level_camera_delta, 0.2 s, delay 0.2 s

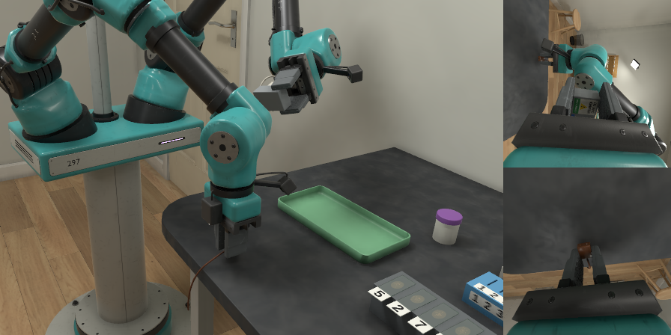R -15 442 681, 1 100 0, 57 -1 -82, 17. L 74 223 831, -38 28 -88, -38 -92 -13, 39. Camera 478, 2 40 92, 100 -4 0

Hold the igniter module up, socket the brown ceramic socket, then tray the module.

R508466516518494477483 L500500500500500500461
